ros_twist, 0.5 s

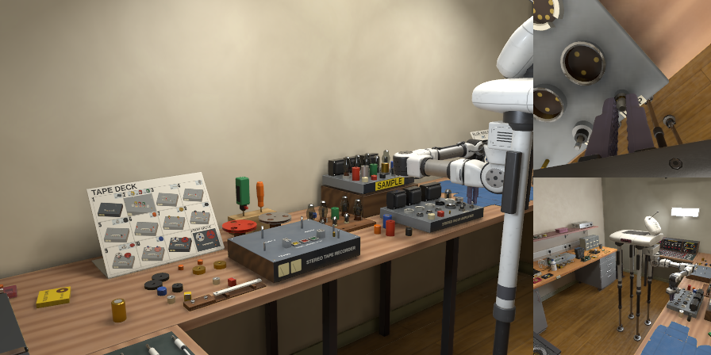R 547 -336 80, 0 0 -100, -53 -85 0, 10. Base. Camera -560 1444 610, 81 -55 -21, -57 -82 -3

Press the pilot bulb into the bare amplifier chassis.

twist: {linear: {x: 0.000, y: 0.000, z: 0.002}, angular: {x: 0.00, y: 0.00, z: 0.00}}
gripper: {position: 0.021}
cmd_vel: {linear: {x: 0.000, y: 0.000}, angular: {z: 0.000}}
